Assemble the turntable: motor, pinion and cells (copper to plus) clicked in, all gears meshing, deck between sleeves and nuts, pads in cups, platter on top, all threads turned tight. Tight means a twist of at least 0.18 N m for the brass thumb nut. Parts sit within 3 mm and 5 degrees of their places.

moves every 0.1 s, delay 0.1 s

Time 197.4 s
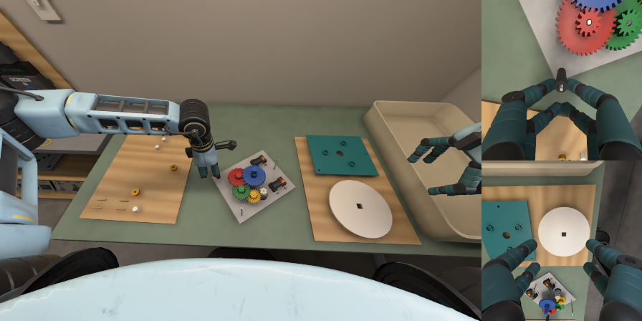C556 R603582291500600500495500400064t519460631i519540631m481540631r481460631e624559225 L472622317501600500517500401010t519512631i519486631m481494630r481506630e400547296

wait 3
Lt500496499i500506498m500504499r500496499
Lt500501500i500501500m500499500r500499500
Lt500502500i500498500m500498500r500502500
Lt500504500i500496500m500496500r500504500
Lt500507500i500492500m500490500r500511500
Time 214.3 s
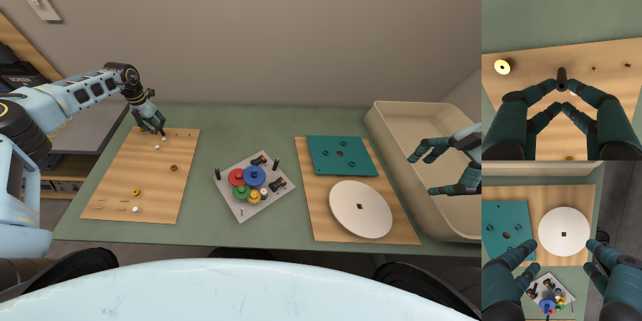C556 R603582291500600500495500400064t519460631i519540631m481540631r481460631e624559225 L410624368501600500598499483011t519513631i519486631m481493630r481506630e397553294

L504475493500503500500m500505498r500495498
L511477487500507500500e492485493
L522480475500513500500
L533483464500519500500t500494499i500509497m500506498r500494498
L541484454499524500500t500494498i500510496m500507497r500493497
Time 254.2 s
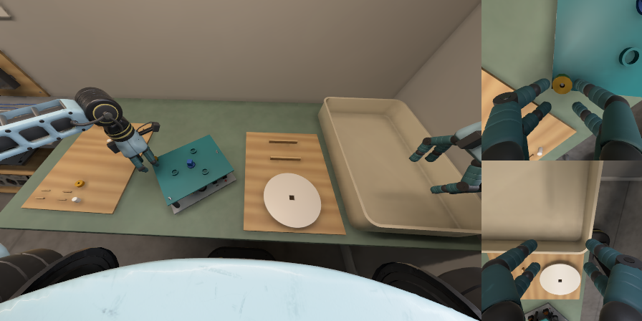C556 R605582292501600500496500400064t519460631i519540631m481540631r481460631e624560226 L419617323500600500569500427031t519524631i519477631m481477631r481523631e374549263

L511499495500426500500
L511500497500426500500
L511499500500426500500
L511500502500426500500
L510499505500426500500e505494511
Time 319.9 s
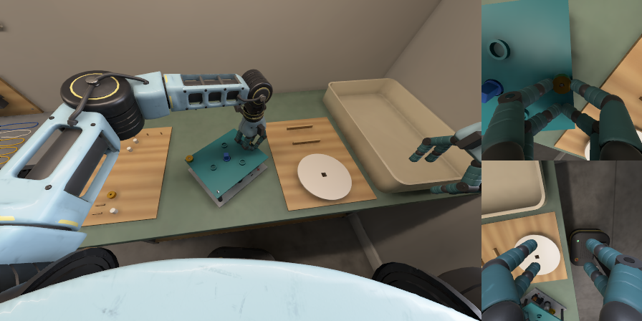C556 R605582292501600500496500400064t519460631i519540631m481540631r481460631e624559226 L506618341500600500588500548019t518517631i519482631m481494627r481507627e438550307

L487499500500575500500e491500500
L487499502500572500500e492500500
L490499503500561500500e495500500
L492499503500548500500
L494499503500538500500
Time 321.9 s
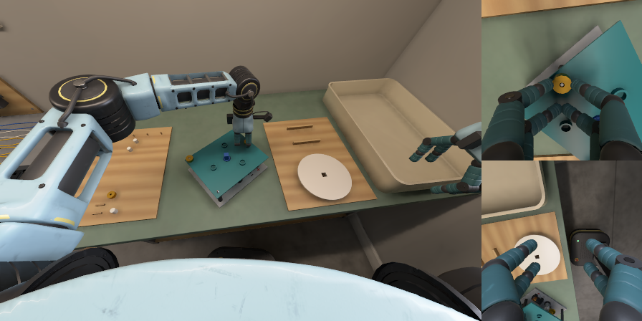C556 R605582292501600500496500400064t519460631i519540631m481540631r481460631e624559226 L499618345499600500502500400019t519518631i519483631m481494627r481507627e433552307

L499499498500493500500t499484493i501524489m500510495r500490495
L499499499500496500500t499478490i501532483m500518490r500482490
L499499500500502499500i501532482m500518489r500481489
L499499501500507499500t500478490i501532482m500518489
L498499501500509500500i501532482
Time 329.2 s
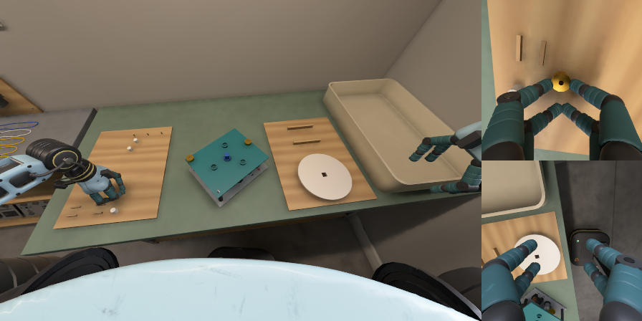C556 R605582293501600500496500400064t519460631i519540631m481540631r481460631e624559226 L390635303500600500470500595019t518517630i519482631m481494627r481507627e370558233

L542477502500489500500
L559477504500484500500
L569477507500481500500
L574477512500480499500
L575478516500479499500
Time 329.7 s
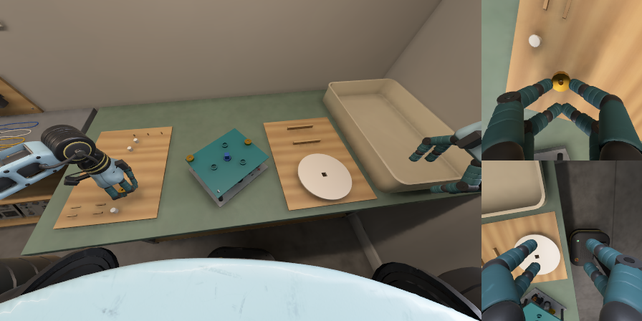C556 R605582293501600500496500400064t519460631i519540631m481540631r481460631e624559226 L408625305499600500454499589019t518516631i519481631m481494627r481507627e370556240

Re500500501 L576479516500479499500e517484573
L577481513500478499500e525481574
L578481506500478499500
L578482499500478499500
L578484491500479499500
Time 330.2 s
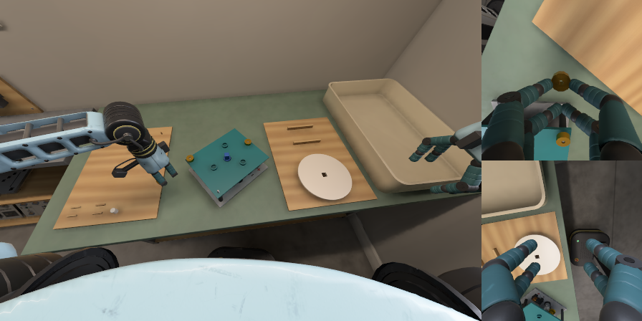C556 R605582292501600500496500400064t519460631i519540631m481540631r481460631e624560226 L441617310499600500428499570019t518516631i519481631m481494627r481507627e377550270

L576486486500479499500e550485556
L573489486500479499500e554485550
L568492490500480499500
L554498494500485498500
L539504497500489498500
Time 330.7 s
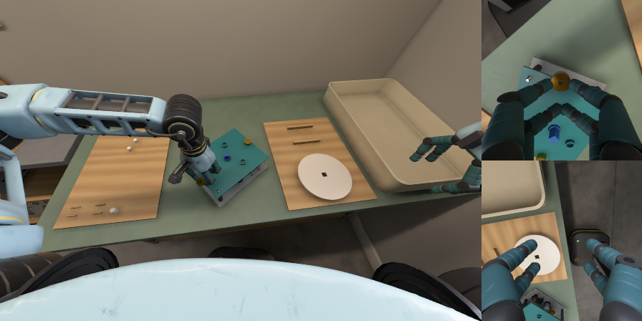C556 R605582292501600500496500400064t519460631i519540631m481540631r481460631e624560226 L472611306498600500410498544019t518516631i519481631m481494627r481507627e399543294

L521505499
hold
hold
hold
hold
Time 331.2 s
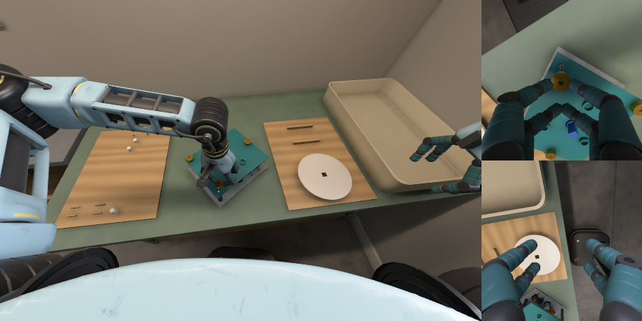C556 R605581292501600500496500400064t519460631i519540631m481540631r481460631e624560226 L483612306500600500406500535019t518516631i519481631m481494627r481507627e408543300

hold
hold
hold
L498500499
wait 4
L498499497
L497500494
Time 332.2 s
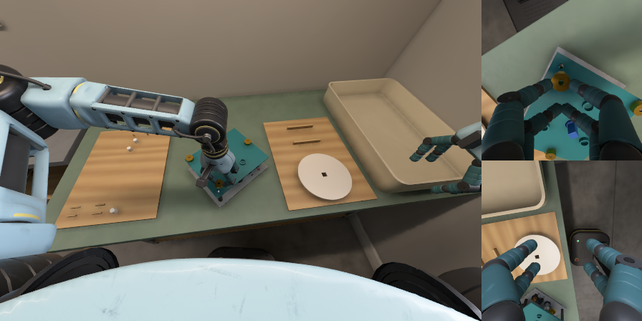C556 R605582292501600500496500400064t519460631i519540631m481540631r481460631e624560226 L483612306500600500406500535019t518516631i519481631m481494627r481507627e407543300

L496500493
L496500492
L496500493
L497501493
L497503495
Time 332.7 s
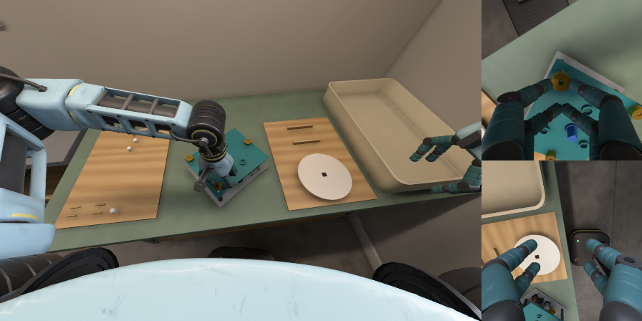C556 R605582292501600500496500400064t519460631i519540631m481540631r481460631e624560226 L482612303500600500406500535019t518516631i519481631m481494627r481507627e406543299

L498505497
L499506498
L499506499
L499506499
L499506499
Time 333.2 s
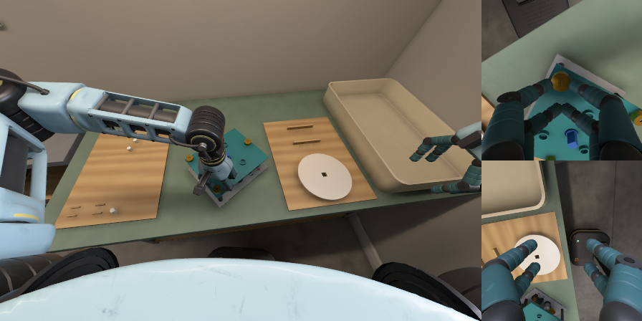C556 R605582292501600500496500400064t519460631i519540631m481540631r481460631e624560226 L481614302500600500406500535019t518516631i519481631m481494627r481507627e406544299

hold
hold
hold
hold
L503500497500524500500
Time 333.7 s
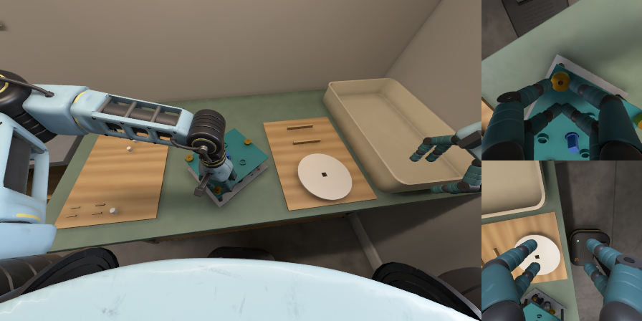C556 R605582292501600500496500400064t519460631i519540631m481540631r481460631e624560226 L481616302500600500406500535019t518516631i519481631m481494627r481507627e406545299

L507500494500549500500
L509500491500567500500t500491496i500517493m500504498r500496498e511498505
L508500489500573500500
L505500487500574500500
L502499486500574500500
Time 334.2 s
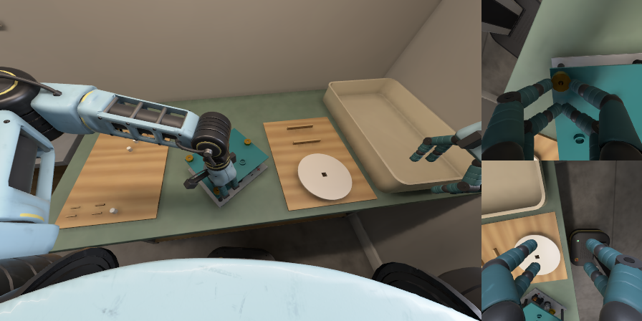C556 R605582292501600500496500400064t519460631i519540631m481540631r481460631e624560226 L484616300500600500448500585019t518516631i519481631m481494627r481507627e409545300

L499499485500574500500
L496500486500573500500e501500500
L494500487500573500500e497498499
L491499488500573500500e494498497
L489499490500574500500e491497495
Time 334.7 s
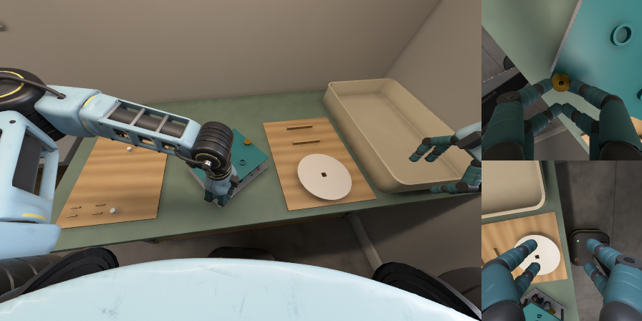C556 R605582292501600500496500400064t519460631i519540631m481540631r481460631e624560226 L484617295500600500552500585019t518517630i519482631m481494627r481507627e410546301

L487499492499574500500
L486499495499574500500
L485499498500574500500
L485500501500574500500e486499492
L486500504500573500500e489497493
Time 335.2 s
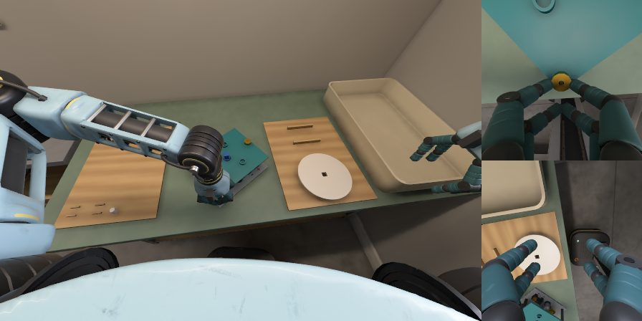C556 R605581292501600500496500400064t519460631i519540631m481540631r481460631e624559226 L479616292500600500600500492019t518517630i519482631m481494627r481507627e405545298

L488499506500573500500
L490499508500574500500
L492499510500574500500
L494499512500574500500
L498499512500574500500e499499499
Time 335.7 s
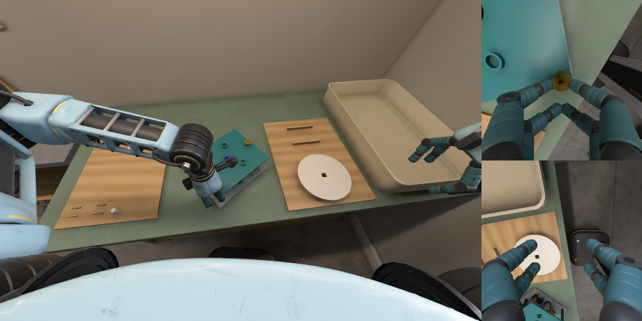C556 R605582292501600500496500400064t519460631i519540631m481540631r481460631e624560226 L475617295500600500538500408019t518517630i519482631m481494627r481507627e400546296

L500499512500574500500e503499501
L503499511500574500500e506499503
L506499510500574500500t500491498i500516494m500503499r500497499e506498504
L509500508500574500500e509498506
L510500506500570500500t500494498i500512496
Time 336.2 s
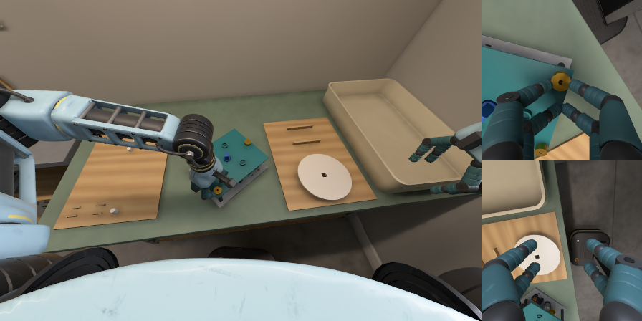C556 R605582292501600500496500400064t519460631i519540631m481540631r481460631e624560226 L475617300499600500435500424018t518516630i519481631m481494627r481507627e401545296

L507499503500549500500t500498499i500504499m500501500r500499500
L503499500500526500500t500501499i500499500m500499500r500501500
Lt500503500i500497500m500497500r500503500
Lt500505500i500496500m500495500r500505500
L499500499t500506501i500495500m500489502r500511502
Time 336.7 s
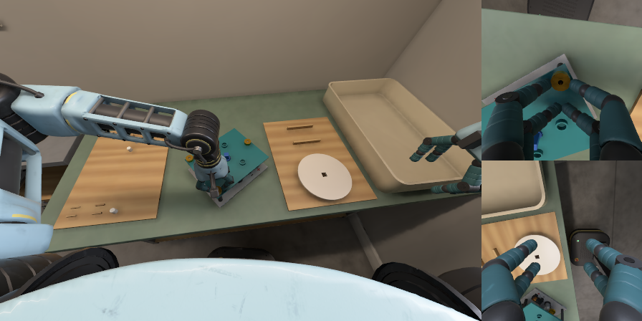C556 R605582292501600500496500400064t519460631i519540631m481540631r481460631e624560226 L478616302499600500402499480023t518518630i519479631m481492628r481508628e404544298

Lt500504501i500496500m500488503r500512503
Lt500502500i500499499m500489502r500510502
L499500499500496500500i500502500m500493502r500506502
L495500497500476500500i500502500m500496501r500504501
L491500494500452499500
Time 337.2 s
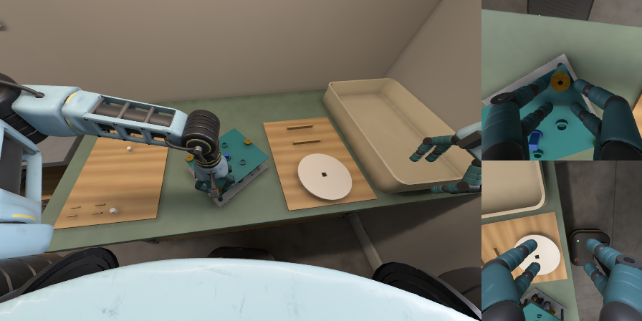C556 R605582292501600500496500400064t519460631i519540631m481540631r481460631e624560226 L478616302499600500402499479032t518523631i519475631m481479630r481521630e404545298

L490500491501435499500e491499494
L492500489501428500500m500499500e493499496
L495500489500426500500e498499498
L497500488500426500500e498500499
L498500488500426500500e498500499
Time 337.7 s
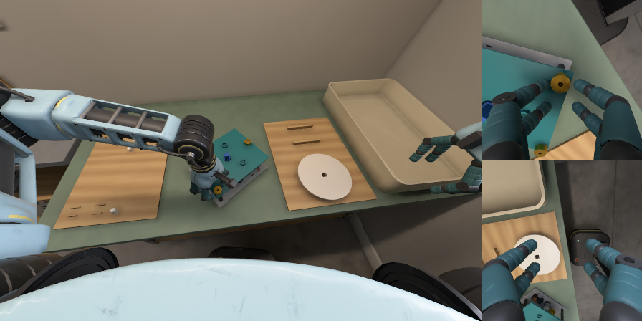C556 R605582292501600500496500400064t519460631i519540631m481540631r481460631e624560226 L475617299500600500454500411031t518523631i519476631m481477631r481523631e401545296

L500500487500426500500
L502500488500426500500
L505500489501426500500
L507500490501426500500e507498505
L509499492501425500500
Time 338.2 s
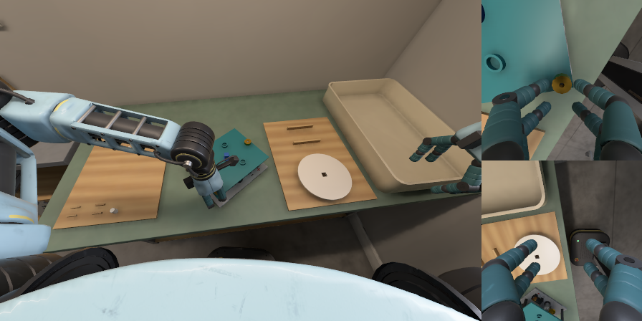C556 R605582292501600500496500400064t519460631i519540631m481540631r481460631e624560226 L476617294499600500558500419031t518523631i519476631m481477631r481523631e401545296

L510499495500425499500
L510500497500426499500
L510500500500426500500
L510500502500426500500e512499506
L510500504501426500500
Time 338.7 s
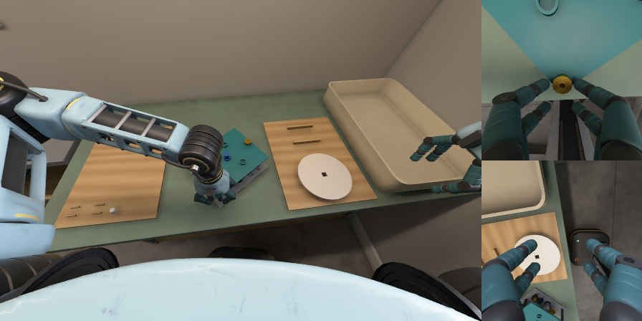C556 R605581292501600500496500400064t519460631i519540631m481540631r481460631e624559226 L480616293500600500599500516031t518523631i519476631m481477631r481523631e406545299

L508500507501426500500
L506499508501426500500
L504499510500426500500
L501500510500426500500
L499500511500426500500e499499500
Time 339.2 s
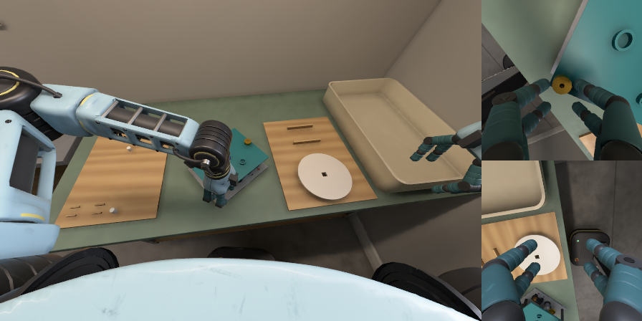C556 R605581292501600500496500400064t519460631i519540631m481540631r481460631e624559226 L484616296499600500529500596031t518523631i519476631m481477631r481523631e409545301

L496500510501426500500
L494499510501426500500t500496500i500505500m500505500r500495500
L491500508501426500500
L490500506501430500500t500496500i500505500m500505500r500495500
L492500503501450500500t500496500i500505500m500505500r500495500
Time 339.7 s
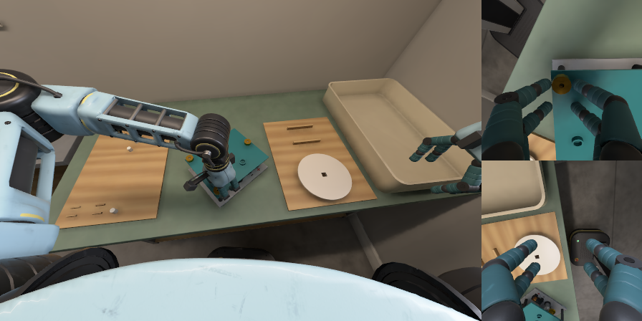C556 R605582292501600500496500400064t519460631i519540631m481540631r481460631e624560226 L483617301499600500428500569025t518521631i519479631m481480631r481520631e408546300

Lt501500500i500502500m500501500r500499500
Lt500497499i500508497m500505498r500495498
Lt500494498i500513495m500510496r500490496
L499499500500500500500i500511496m500508497r500492497
L500499499500504500500t500498499i500506498m500501500r500499500
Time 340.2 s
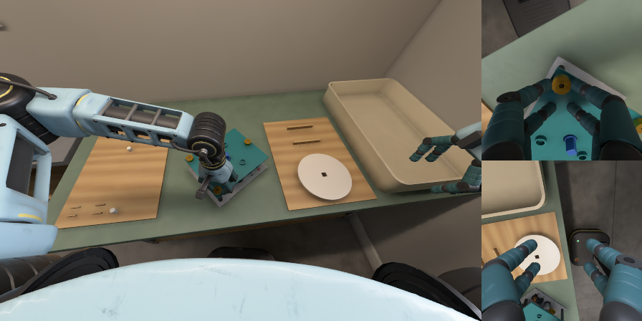C556 R605582292501600500496500400064t519460631i519540631m481540631r481460631e624560226 L481617302499600500405499531021t519518631i519481631m481487629r481513629e406546299

L502499498500525500500t500497499i500508498m500499501r500501501e505498502
L506499495500548500500t500496499i500509497m500499500
L507499493499565500500t500497499i500506498m500498500r500502500
L506499490499572500500i500507498m500499500r500501500e506497503
L504499489499574500500t500496499i500509497m500501500r500499499e504496502
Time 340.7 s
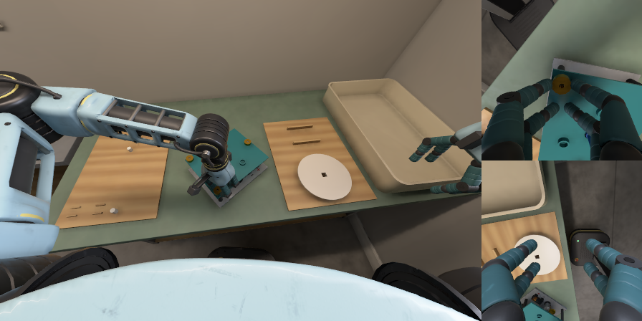C556 R605582292501600500496500400064t519460631i519540631m481540631r481460631e624560226 L483617300499600500428499569021t519518631i519481631m481489629r481511629e408546300

L502499488500574499500t500495498i500510496m500503499r500497498
L500500487500574500500t500494498i500512496m500504498r500495498
L497500487500574500500t500493498i500513495m500505498r500495498
L494499488499575500500t500492497i500514495m500505498r500495498
L492499489499574500500e494498497
